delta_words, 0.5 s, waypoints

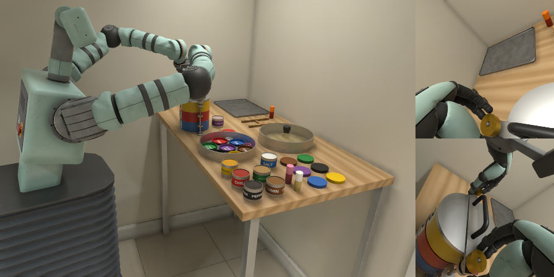R -16 334 1249, 0 100 0, 19 0 98, 34, tips 13 16 104, 20 62 105, 5 62 105. L -73 333 1396, 2 100 -1, -37 0 -93, 34, tips 12 -16 104, 20 -62 106, 5 -63 105. Base. Camera 503, 1 38 92, 100 -3 0

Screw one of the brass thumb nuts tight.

R left 1 away 1 tipaway 0 close 1t500500500i500499500m500500500 L left 1 ccw 1 close 1t500500500i500500500m500501500 B500500500
